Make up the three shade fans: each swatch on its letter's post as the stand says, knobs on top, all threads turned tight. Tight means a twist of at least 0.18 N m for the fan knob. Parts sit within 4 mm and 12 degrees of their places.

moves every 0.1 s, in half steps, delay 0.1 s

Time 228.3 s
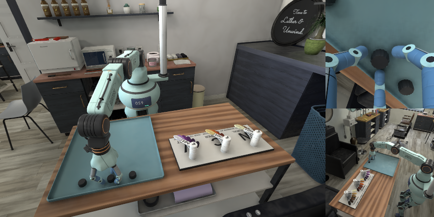C532 R442634343500600496585503553041t500472647i525514646m475515646e447554431

Rt500506500i495497500m505497500
Rt500506500i495497500m505497500
Ri495498500m505497500
Rt500506500i495497500m505497500
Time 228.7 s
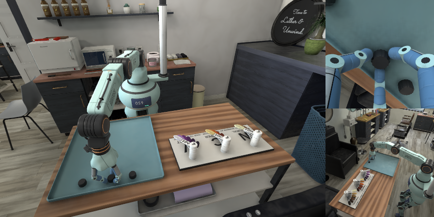C532 R442634343500600496585503553028t500480647i520511647m480512647e447554431

Rt500504498i495497498m505497498
R500500500t500509495i488493493m512493493
Rt500514492i481489489m519489489
R500490500t500515492i481489488m520489488
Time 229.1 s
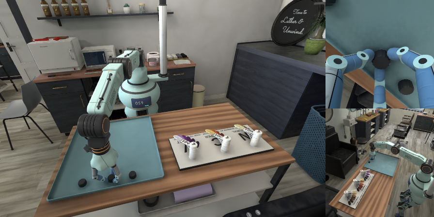C532 R442634343500600496585503553024t500482647i518511647m482511647e447554431

R500470500i482489490
R508454503500496500500
R519448506500490500500
R541450512500482500500m519490490
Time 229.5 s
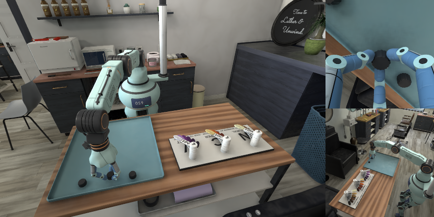C532 R443628343500600496584503554022t500483646i518510646m482510646e447550431

R564456519500474500500
R580464525502468500500
R588472526502464500500
R588476526502462500500
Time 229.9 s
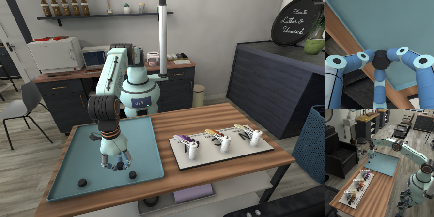C532 R456619347500600496573503568022t500483646i518510646m483510646e453537434

R588478526500464500500
R590478526500464500500
R590478528500464500500
R590478528502464500500
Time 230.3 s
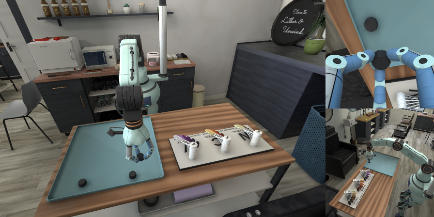C532 R475614352501600496552503586022t500483646i518510646m483510646e463530438

R588476526502466500500
R588478524500464498500
R590478526500464498500
R590478528500464500500
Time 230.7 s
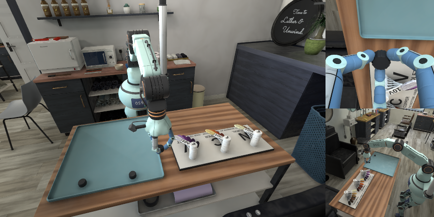C532 R495609358502600497526502596022t500483646i518510646m483510646e472526441

R590476526500464500500
R588478526500466498500
R586480525500466498500
R572482522500470500500
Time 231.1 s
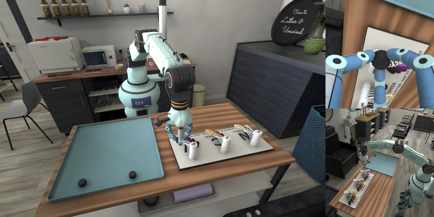C532 R514604363503600497500503600022t500483646i518510646m483510646e481526445

R559486516500476500500
R535492510500486498500
R514496503500494498500
R502498500
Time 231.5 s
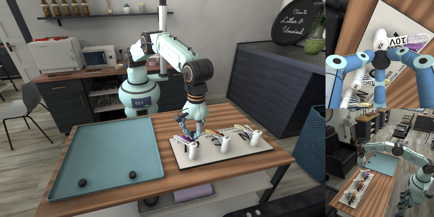C532 R527601367503600498482503598022t500483646i518510646m483510646e487529446

hold
hold
R500516498502496504500
R500532496503492508500
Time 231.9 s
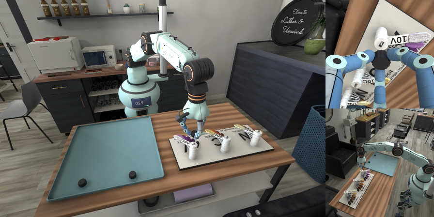C532 R527601367504600498481503598022t500483646i518510646m483510646e487529446

R500538496
R500532498
R500524500
R500518502
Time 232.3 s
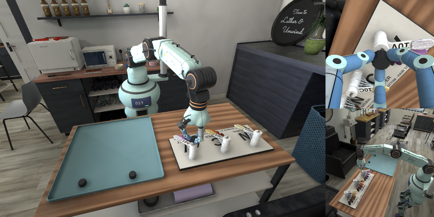C532 R527608366500600500478500598022t500483646i518510646m483510646e489535444

R500514500
R500512500
R500510500
R500506500500506500500
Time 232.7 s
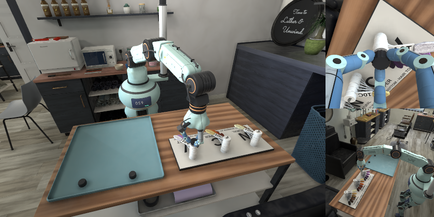C532 R527611366500600499478500598022t500483646i518510646m483510646e489536444

R498506500500546500500
R498506500500588500500
R496506500500606500500
R496506502502612500500
